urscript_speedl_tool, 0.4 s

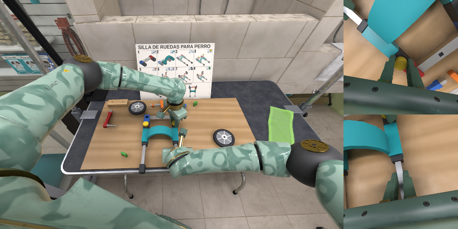R 19 569 271, -2 83 56, 100 0 3, 11. L 13 549 406, 0 100 0, -57 0 82, 24. Base. Head 22 50. Camera 599, 0 77 64, 100 0 0

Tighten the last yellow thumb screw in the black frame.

speedl(in_tool([0.000, 0.000, 0.000, 0.00, 0.00, 0.00]), a=5) # right
rq_move(255) # right
speedl(in_tool([0.001, 0.001, -0.001, 0.01, 0.00, 1.25]), a=5) # left
rq_move(255) # left
set_base([0.000, 0.000, 0.000])
set_head([0.00, 0.00])
